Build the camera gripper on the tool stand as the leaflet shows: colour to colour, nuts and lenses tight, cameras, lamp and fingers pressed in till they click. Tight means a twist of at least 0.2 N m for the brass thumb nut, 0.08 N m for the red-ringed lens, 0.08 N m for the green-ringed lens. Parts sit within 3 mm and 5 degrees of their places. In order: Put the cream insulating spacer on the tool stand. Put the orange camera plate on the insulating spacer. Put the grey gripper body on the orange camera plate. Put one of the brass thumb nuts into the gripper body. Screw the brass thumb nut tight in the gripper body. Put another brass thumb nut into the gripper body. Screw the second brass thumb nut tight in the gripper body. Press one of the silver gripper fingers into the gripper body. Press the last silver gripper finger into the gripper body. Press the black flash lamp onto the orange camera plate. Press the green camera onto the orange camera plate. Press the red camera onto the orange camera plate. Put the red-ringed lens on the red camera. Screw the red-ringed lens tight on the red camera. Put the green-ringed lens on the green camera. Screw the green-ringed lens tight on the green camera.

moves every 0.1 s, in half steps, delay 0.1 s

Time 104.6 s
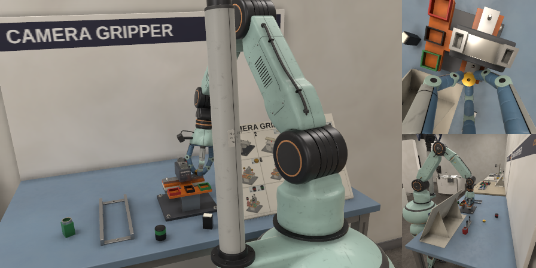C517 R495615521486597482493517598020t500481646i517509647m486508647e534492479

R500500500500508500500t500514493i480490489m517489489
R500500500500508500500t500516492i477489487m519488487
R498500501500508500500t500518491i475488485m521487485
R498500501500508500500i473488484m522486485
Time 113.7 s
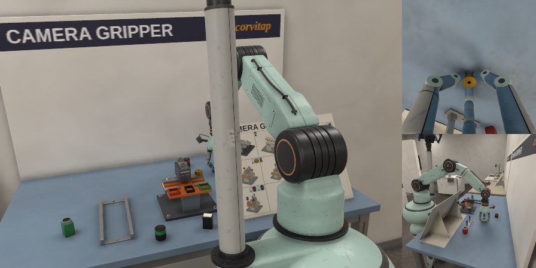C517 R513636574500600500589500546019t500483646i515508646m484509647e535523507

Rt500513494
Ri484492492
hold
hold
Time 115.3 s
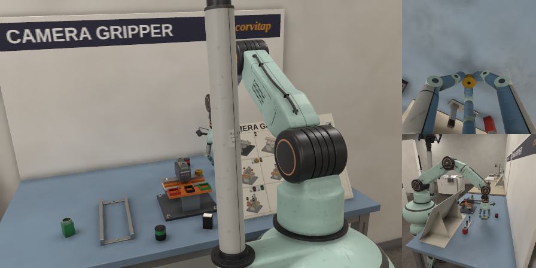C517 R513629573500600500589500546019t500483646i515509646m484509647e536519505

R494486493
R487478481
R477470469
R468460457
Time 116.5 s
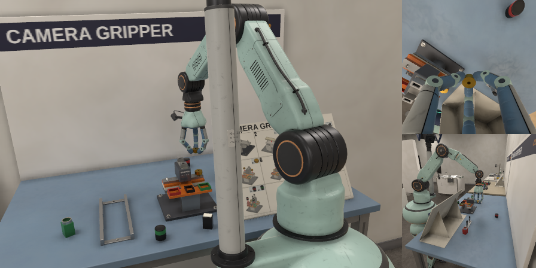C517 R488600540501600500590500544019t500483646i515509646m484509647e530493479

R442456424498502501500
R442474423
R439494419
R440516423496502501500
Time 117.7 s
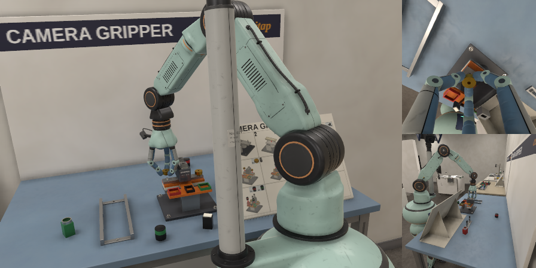C517 R467611512501600498590500543019t500483646i515508646m484509647e518493471

hold
hold
R501504498
R501506498
R501508498
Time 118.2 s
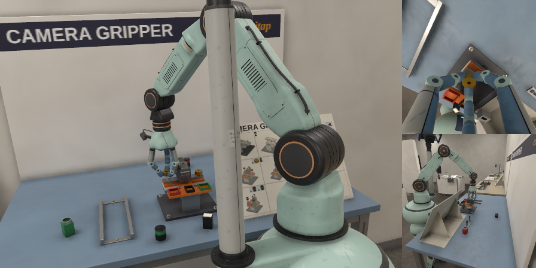C517 R467612512501600498590500543019t500483646i515508646m484509647e518494471

R500508500
R500510500502498501500
R500508500t499513494i486493493m518489490
R500506500500500500500
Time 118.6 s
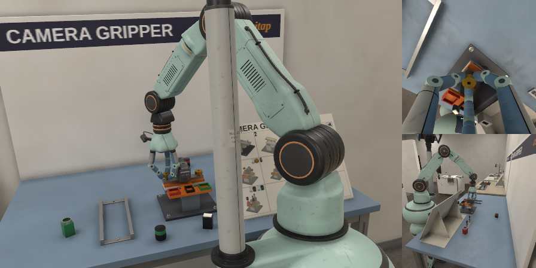C517 R467613512500600499590500543019t500483646i515509646m484509647e518494471

R500504500
R498504501500508500500
R500504500500516500500
R500502500500518500500
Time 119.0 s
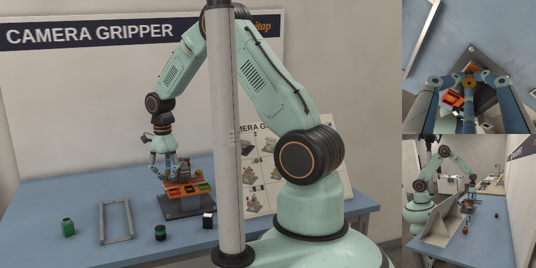C517 R467614512500600499592500540019t500484646i515509646m484509647e518494471

R500502500500518500500
hold
R500504500500504500500
hold
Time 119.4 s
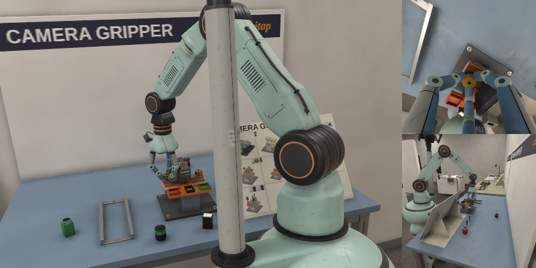C517 R467614512500600499595500530019t500484646i515509646m484509647e518494471

hold
R498502501501500498500t499507497i493497497m509494495
R496502501503500495500t500500499i499500500m501500500
R496502499504500491500t500498500i502501500m498501500
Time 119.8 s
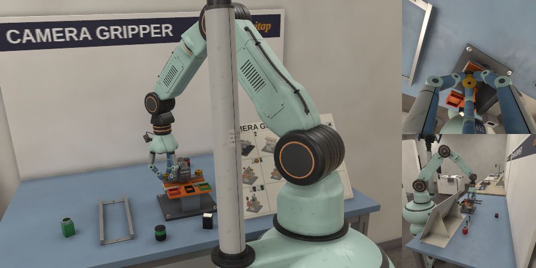C517 R467614512502600500595498530020t500483646i515509646m483510647e517494471

R496500499504500491500t500496500i504502500m497502500
R501498502504500493500t500488500i509504499m492504499
R509496504502500493500t500477501i520511500m480511499
R522492506502500491500t500469500i527516500m472515499
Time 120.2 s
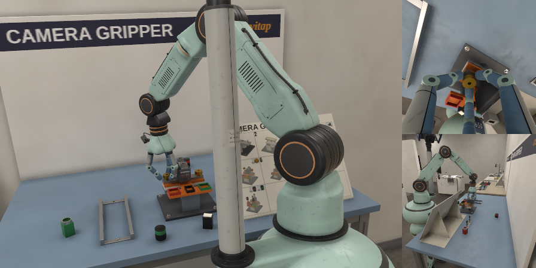C517 R468613512508600502595492530040t500472647i524514646m476515647e516495471

R534488510504500491500t500464500i532519500m468518500
R540488510505500488500t500463499i535521499m464522498
R547488512505500486500t500473501i532523498m466525497
R536490511503500489500t500485500i519512498m480514497
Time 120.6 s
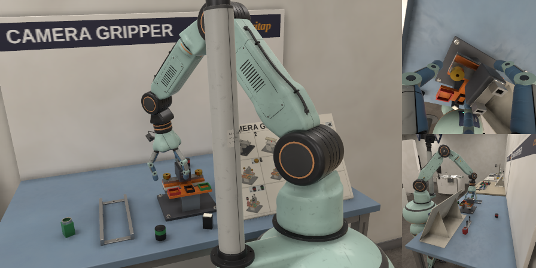C517 R476611514516599505594483529131t500428647i564537647m435537646e518493470

R522492506502500491500t500491500i506503500m495504500
R511496501t500495499m503499502
Rm504498502
Rt500500499
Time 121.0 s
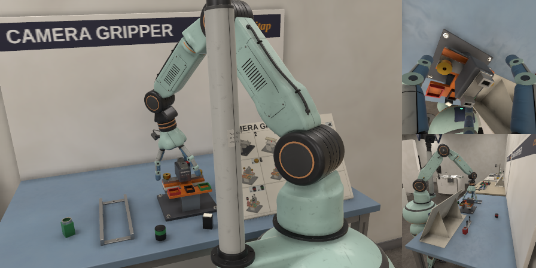C517 R479610515520598506593480529142t500419647i570540647m429541646e519493470

Rt500501500i499500500
R501500504
R509498516
R518496528
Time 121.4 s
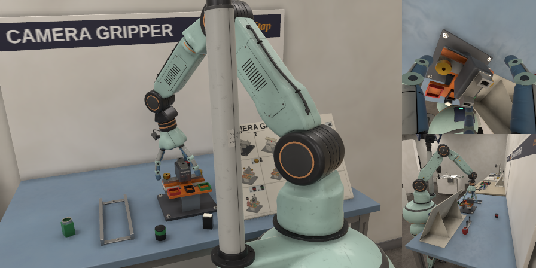C517 R480610517520598506593480529142t500420647i569540647m430540647e519493471

R531496531
R542498524
R548500510
R548500493t500506502
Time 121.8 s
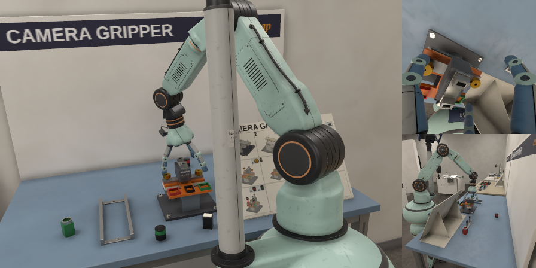C517 R487609522519598506594480528142t500416645i569540647m430540647e523492472

R535500478t500506502
R514500469t500505502
R491500467t500501500
R473502470t500499500
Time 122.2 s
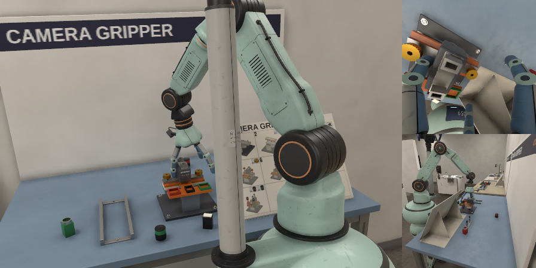C517 R491609517519598506593480529142t500422647i569540647m430540647e525489469

R461502479
R452500490
R452500507t500491497
R460502521t500489496
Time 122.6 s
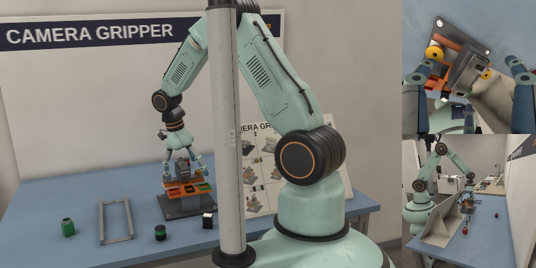C517 R483609513520598506593479531142t500423648i569540647m430540647e521491469

R484502531t500493497
R507500533t500499500
R528500528t500502501
R541500522
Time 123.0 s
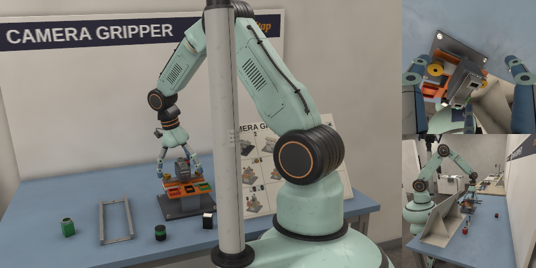C517 R483609520520598506593480530142t500416645i569540647m430540647e521493472

R546500510t500505502
R546500496t500509503
R535500478t500509503
R518500466t500507502
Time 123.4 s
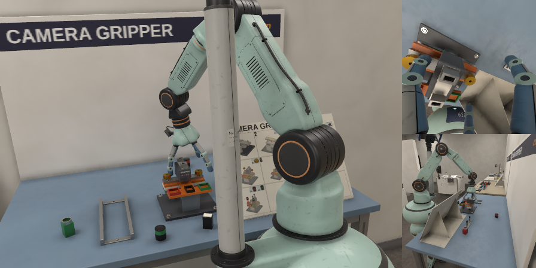C517 R492609520519598506594480528142t500421647i569540647m430540647e525490471

R493500467t500501500
R472500472t500498499
R459500480t500497499
R454500490t500494499
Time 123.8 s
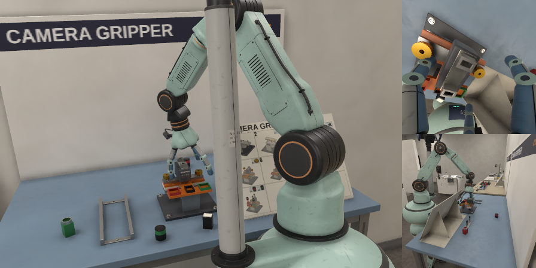C517 R488609514520598506593479530139t500428649i569540647m430540647e523489468

R452502507t500490498
R460502521t500489497
R484502531t500494498
R507500533t500500499
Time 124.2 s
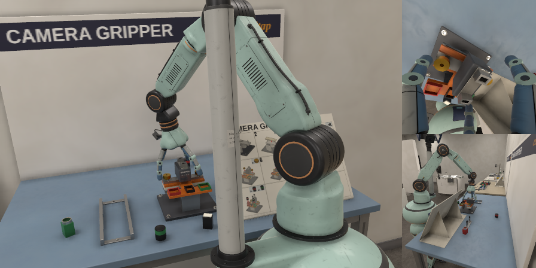C517 R480610517520598506593479530142t500417646i569540647m430540647e519493471

R528498528t500502500
R541500522t500503501
R546500508
R546500494t500508503
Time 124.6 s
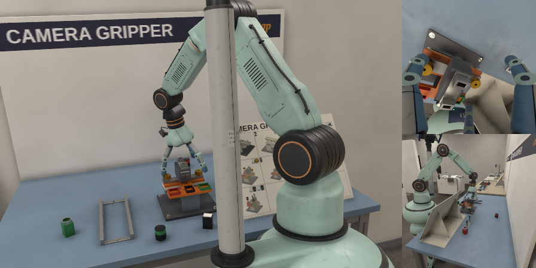C517 R487609522519598506594480528142t500415645i569540647m430540647e523492472

R535500478t500508503
R516500469t500506502
R491500467t500501500
R474500472t500498499
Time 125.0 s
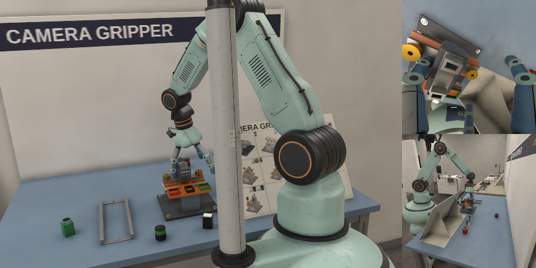C517 R491609517519598506593480529142t500423647i569540647m430540647e525489469

R461500479
R451500488
R452502507t500490497
R461502523t500488497
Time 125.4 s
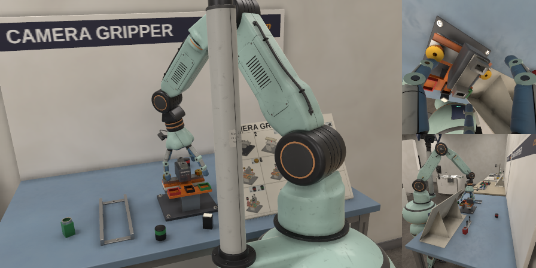C517 R483609513520598506593479531142t500423647i569540647m430540647e521491469

R484502533t500493498
R507500533t500499500
R528498528t500502501
R541500520t500503501
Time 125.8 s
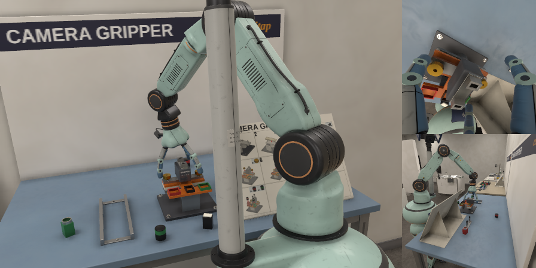C517 R483610520520598506593480530142t500416645i569540647m430540647e521493472

R546500508t500504501
R546500496t500508503
R535500478t500508503
R516500467t500507502
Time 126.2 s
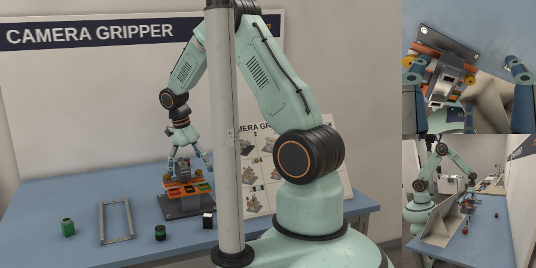C517 R492610520519598506594480528142t500420647i569540647m430540647e525490471

R491500467t500501500
R474500472t500498499
R462500481
R452500490
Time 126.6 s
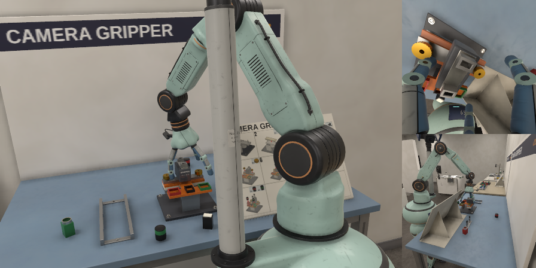C517 R488609514520598506593479530139t500428649i569540647m430540647e523489469

R452502507t500490497
R460502521t500487496
R482502534t500492497
R507502533t500499500
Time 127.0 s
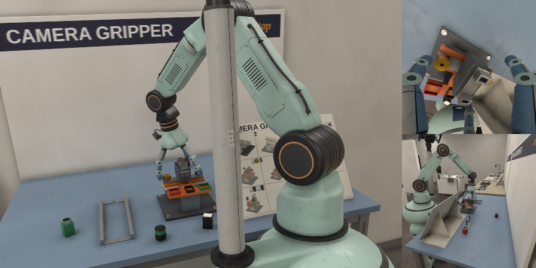C517 R480610517520598506593479530142t500417645i569540647m430540647e519493471

R528500528t500502501
R541498520t500504502
R546500510
R546500496t500508503
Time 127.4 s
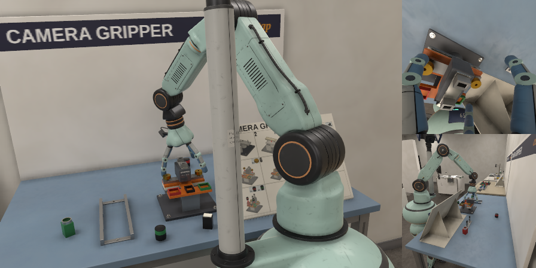C517 R487610522519598506594480528142t500414645i569540647m430540647e523492472

R535500478t500508503
R516500469t500506502
R491500467t500501500
R473500470t500498499
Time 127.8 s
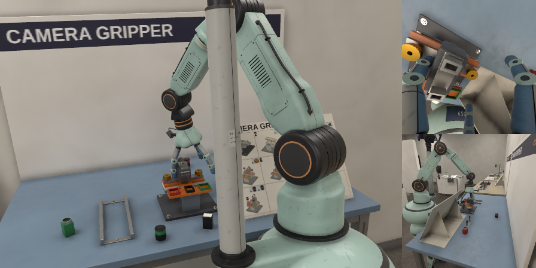C517 R491610517519598506593480529142t500423648i569540647m430540647e525489469

R459500480
R452500490
R448500506t500490497
R453500519t500488496
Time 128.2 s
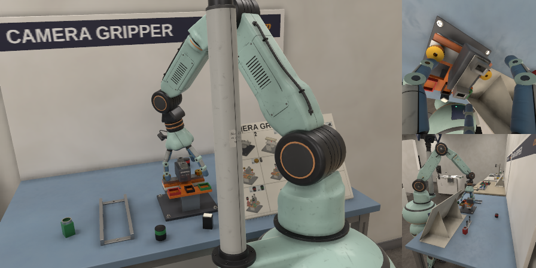C517 R483610513520598506593479531142t500422647i569540647m430540647e521491469

R473502516t500493498
Rt500499500
Rt500503501
hold
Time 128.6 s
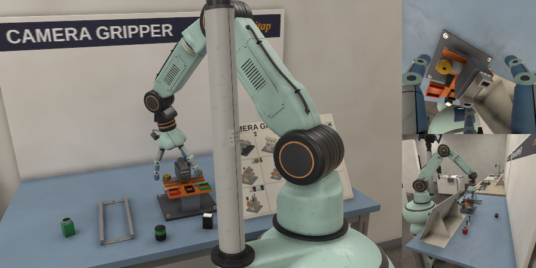C517 R479610515520598506593479529142t500418646i569540647m430540647e519493470

R501500504
R509500516
R520500528
R533500528
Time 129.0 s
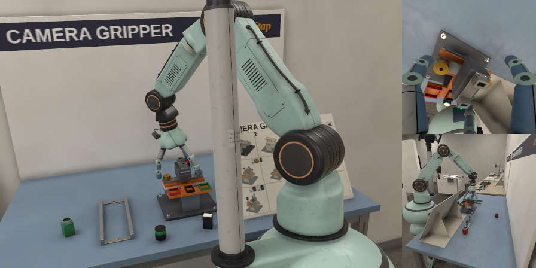C517 R481610519520598506593480529142t500420646i569540647m430540647e520493471

R544500523
R548500510
R548500493t500507503
R535500478t500508503
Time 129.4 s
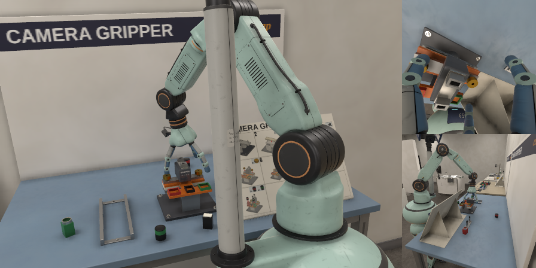C517 R490610522519598506594480528142t500418646i569540647m430540647e524491472

R516500469
R492500469t500501500
R471502470t500498499
R459502480
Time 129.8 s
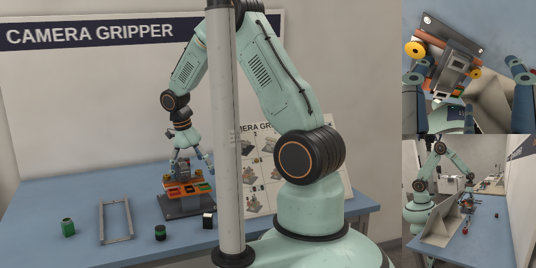C517 R490610515520598506593479529141t500425648i569540647m430540647e524489469

R452500490
R452500507t500490498
R460500521t500488497
R484502531t500493498
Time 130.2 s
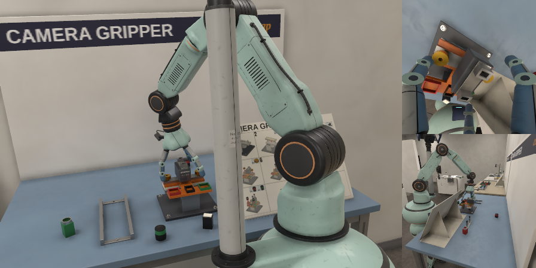C517 R481610515520598506593479530142t500419647i569540647m430540647e520492470

R509502533t500500499
R529500530t500503501
R539498521t500503501
R546500508t500505502
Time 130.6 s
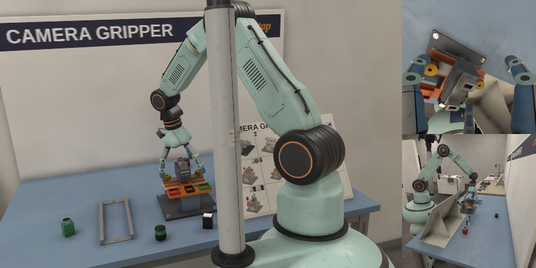C517 R485610521519598506594480529142t500414644i569540647m430540647e522493472

R548500495t500508503
R535500478t500508503
R516500467t500506502
R491500467t500501500
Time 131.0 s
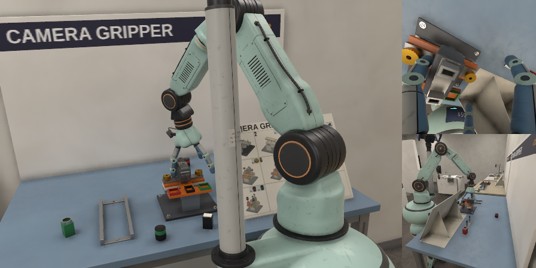C517 R492610518519598506594480529142t500422647i569540647m430540647e525490470

R474500472t500498499
R460500482
R452500490
R450500505t500490497
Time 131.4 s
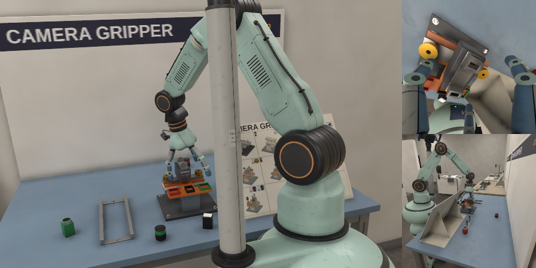C517 R486610513520598506593479530137t500430649i569540647m430540647e522490469

R451500517t500486496
R464498520t500483495
Rt500493498
R501500502t500501500
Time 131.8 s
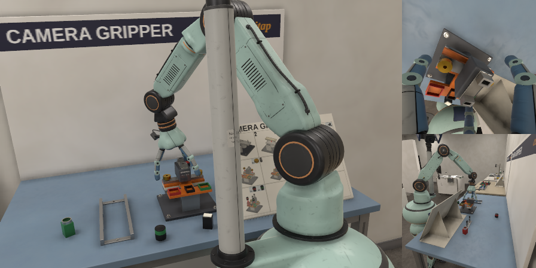C517 R479610516520598506593479530142t500416645i569540647m430540647e519493470

Rt500504501
R498500499t500509501i495497500m505497500
R489504497t500514501i490494500m510494500
R479508493i490494500m510494500
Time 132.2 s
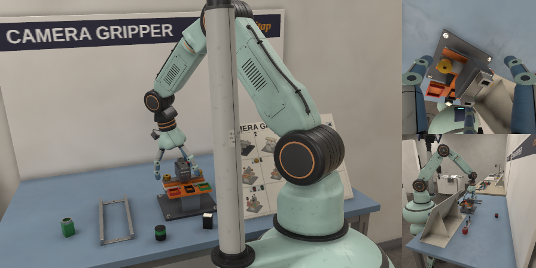C517 R478610515520598506593480529133t500425647i564537647m435537647e518493470

R468512490501500498500t500509500i491494500m509495500
R461514488t500506500i491494500m509494500
R461514488i491494500m510494500
R464512489t500505500i491495500m509495500
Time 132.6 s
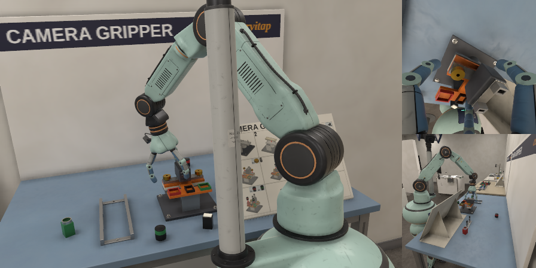C517 R471613513521598506593478529108t500436647i553530647m447530647e513497470

R473510491500500500500t500506500i490495500m510495500
R481508493t500508500i490495500m510495500
Rt500509500i490494500m510494500
R498500501t500509500i490494500m510494500
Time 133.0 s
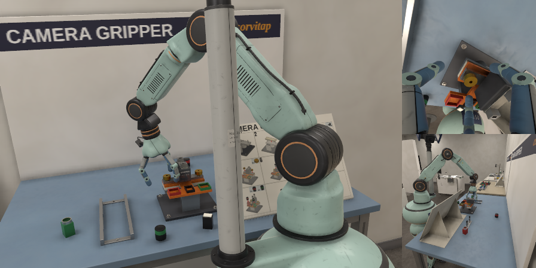C517 R466614511521598506593478529086t500444647i542524647m458524647e510499470

R502500501500498500500t500508500i490494500m510494500
R502500501500496500500t500508500i489494500m511494500
R502500499500490500500t500511500i489494500m511494500
R501500498500484500500t500512500i489494500m511494500
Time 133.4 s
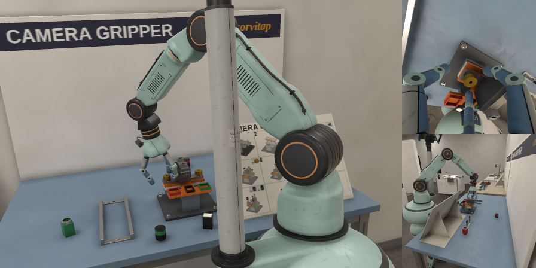C517 R467614511521598507592478533060t500455647i530517647m470518647e510499470

R499500498500480500500t500512500i495497500m505497500
R500500500500478500500t500513500i496497500m504497500
R500500500500478500500t500504499i497498499m502498499
R501500498500480500500t500508497i487493495m513492495
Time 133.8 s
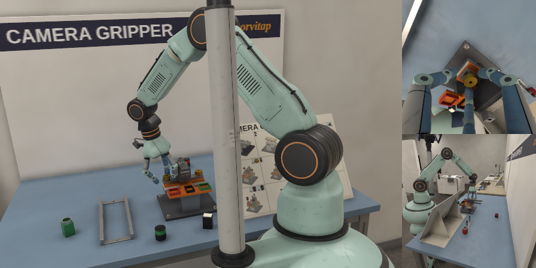C517 R467614511520598510585478547041t500469647i523513647m476514647e511498469

R499500498500486500500t500505500i499500500m501499500
R500500500t500509498i491495496m509495496
Rt500514495i484491491m516491491
Rt500500501i504502501m496503501
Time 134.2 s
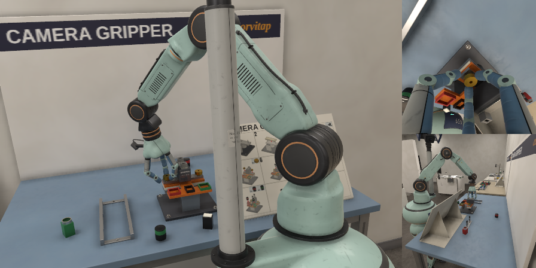C517 R467614511519597512582478552024t500478644i517510644m483509644e511497468

Rt500499502i504502502m496503502
R498498499500492500500t500497504
R500500500500486500500t500502501
R502500499500484500500t500504501
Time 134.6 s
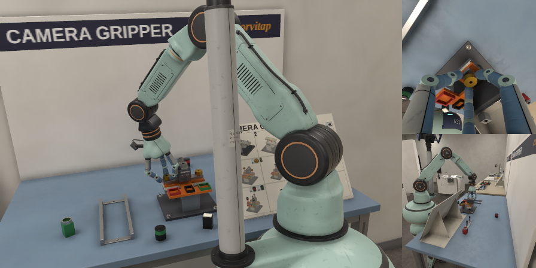C517 R467614511518597513579478557030t500478647i520511646m479512646e511497468

R502500499500486500500t500505500
Rt500505500
Rt500506500
Rt500505500
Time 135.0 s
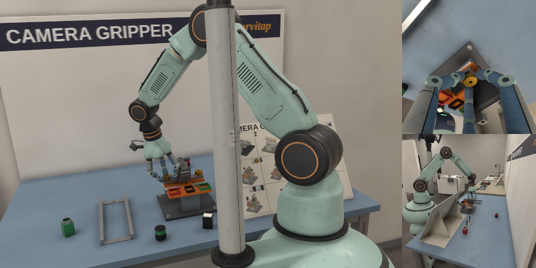C517 R467614511517597514576478562026t500484647i520511646m479512646e511496468

Rt500503498i496498499m504498499
Rt500508495i489494495m511494495
Rt500513492i482490491m517490491
R501500502500504500500t500514493i483491491m516491492
R501500502500510500500t500514493i485491492m515492493
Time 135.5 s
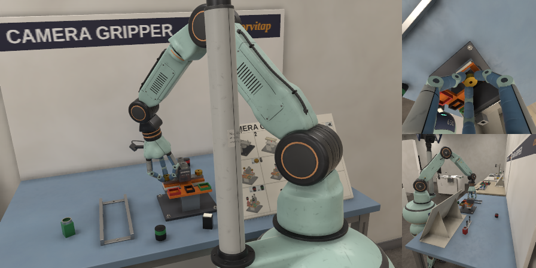C517 R467614511517598514576478561020t500485646i517510645m483509645e511496468

R501498502500512500500m514493493
R499498502502512499500
R499500502502512499500m513492493
R499500502500510500500
